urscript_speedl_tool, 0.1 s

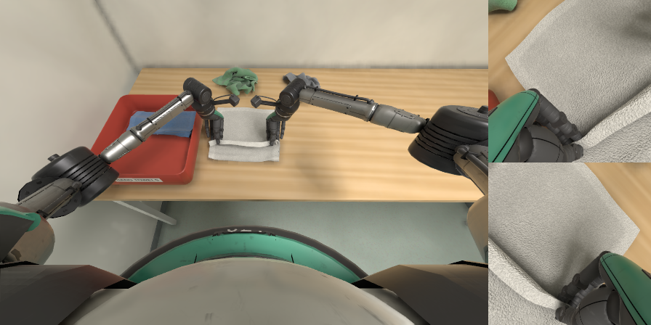R 107 521 394, 0 88 -47, -13 47 87, 2, tips 16 34 126, 22 51 126, 4 53 126, -13 47 122, -27 49 109. L -101 519 401, 0 89 -46, -14 -46 -88, 0, tips 15 -35 125, 22 -50 126, 4 -50 125, -12 -47 122, -28 -49 110. Base. Head 0 57. Camera 1354, 0 87 49, 100 0 0

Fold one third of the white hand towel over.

speedl(in_tool([0.000, 0.001, -0.007, -0.16, -0.02, 0.00]), a=5) # right
rq_move(255) # right
set_thumb([0.000, -0.010, 0.000]) # right
set_index([0.000, 0.000, 0.000]) # right
set_middle([0.000, 0.000, 0.000]) # right
set_ring([0.000, 0.000, 0.000]) # right
set_little([0.000, 0.000, 0.000]) # right
speedl(in_tool([0.003, 0.000, -0.008, 0.16, -0.02, 0.01]), a=5) # left
rq_move(255) # left
set_thumb([0.000, 0.000, 0.000]) # left
set_index([0.000, 0.000, 0.000]) # left
set_middle([-0.003, -0.011, 0.005]) # left
set_ring([0.000, 0.000, 0.000]) # left
set_little([0.000, 0.000, 0.000]) # left
set_base([0.000, 0.000, 0.00])
set_head([0.00, 0.00])
